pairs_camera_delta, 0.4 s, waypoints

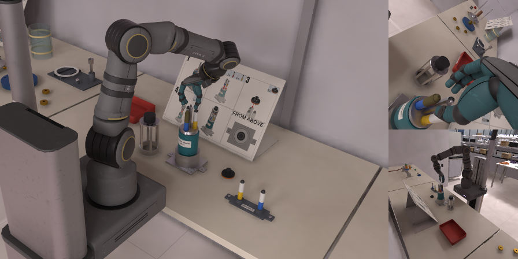R -13 -81 1354, -7 85 53, -79 -37 49, 30, tips 13 18 104, 20 61 105, 5 61 105. Base. Camera 889, 7 -85 -53

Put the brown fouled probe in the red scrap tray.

position x=-5 y=+6 z=+6 rotation rx=+0.2 ry=-1.9 rz=-0.9 grip=-1 thumb thumb_x=-1 thumb_y=+1 thumb_z=+0 index index_x=+0 index_y=+0 index_z=+0 middle middle_x=+0 middle_y=+0 middle_z=+0 | base forward=+1 left=+0 turn_left=+0.0
